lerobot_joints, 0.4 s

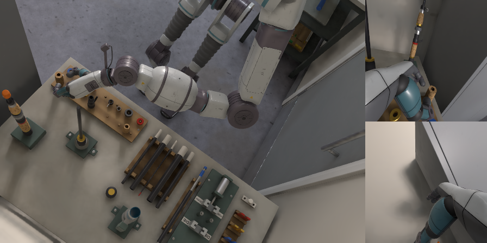R joints 90 62 -21 137 -121 78 -72, 585 -190 1483, 54 72 -43, 84 -48 25, 119, tips 21 -14 152, 30 130 154, 6 130 155. L joints 45 24 -60 109 1 -47 97, 607 -171 800, 11 -74 -66, -99 -12 -3, 21, tips 24 -29 133, 25 -87 135, 8 -54 93. Torso joints 487. Camera 930 294 1957, -41 -4 -91, -62 74 25
{"right_j1.pos": 89.8, "right_j2.pos": 61.8, "right_j3.pos": -21.1, "right_j4.pos": 137.5, "right_j5.pos": -121.3, "right_j6.pos": 77.9, "right_j7.pos": -72.4, "right_grip.pos": 100, "right_thumb_x.pos": 21.3, "right_thumb_y.pos": -13.6, "right_thumb_z.pos": 151.9, "right_index_x.pos": 29.9, "right_index_y.pos": 129.6, "right_index_z.pos": 153.6, "right_middle_x.pos": 5.8, "right_middle_y.pos": 130.2, "right_middle_z.pos": 154.5, "left_j1.pos": 45.2, "left_j2.pos": 24.0, "left_j3.pos": -60.0, "left_j4.pos": 109.4, "left_j5.pos": 1.2, "left_j6.pos": -47.0, "left_j7.pos": 97.3, "left_grip.pos": 17, "left_thumb_x.pos": 24.1, "left_thumb_y.pos": -29.4, "left_thumb_z.pos": 133.4, "left_index_x.pos": 25.2, "left_index_y.pos": -86.8, "left_index_z.pos": 135.2, "left_middle_x.pos": 8.5, "left_middle_y.pos": -54.1, "left_middle_z.pos": 92.6, "t1.pos": 487.1}

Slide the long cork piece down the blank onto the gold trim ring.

{"right_j1.pos": 89.9, "right_j2.pos": 61.8, "right_j3.pos": -21.1, "right_j4.pos": 137.5, "right_j5.pos": -121.3, "right_j6.pos": 77.9, "right_j7.pos": -72.4, "right_grip.pos": 100, "right_thumb_x.pos": 21.2, "right_thumb_y.pos": -13.5, "right_thumb_z.pos": 151.9, "right_index_x.pos": 30.0, "right_index_y.pos": 129.5, "right_index_z.pos": 153.6, "right_middle_x.pos": 5.7, "right_middle_y.pos": 130.2, "right_middle_z.pos": 154.5, "left_j1.pos": 45.1, "left_j2.pos": 21.6, "left_j3.pos": -60.9, "left_j4.pos": 106.2, "left_j5.pos": -0.9, "left_j6.pos": -45.9, "left_j7.pos": 98.0, "left_grip.pos": 17, "left_thumb_x.pos": 24.2, "left_thumb_y.pos": -29.5, "left_thumb_z.pos": 133.4, "left_index_x.pos": 25.4, "left_index_y.pos": -86.1, "left_index_z.pos": 135.2, "left_middle_x.pos": 8.5, "left_middle_y.pos": -54.1, "left_middle_z.pos": 92.7, "t1.pos": 487.2}
